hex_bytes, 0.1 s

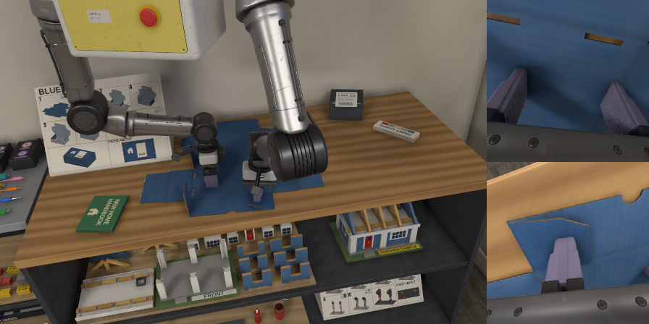R -33 801 965, -17 99 -1, -98 -17 -5, 0. L -173 809 1092, 0 100 0, -5 0 100, 88. Base. Camera 824, -5 58 82, 100 9 0

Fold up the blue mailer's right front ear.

7FE78773586E801800FF4800800800800800800105800800800
